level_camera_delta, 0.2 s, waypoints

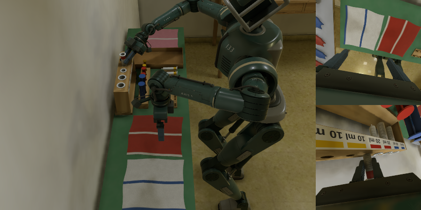R -215 1008 1383, -62 50 -61, 70 -1 -72, 21. L -23 893 817, 0 100 0, 3 0 100, 110. Base. Camera 1195, -3 69 72, 100 4 0

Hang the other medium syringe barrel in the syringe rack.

R499506500500500500495
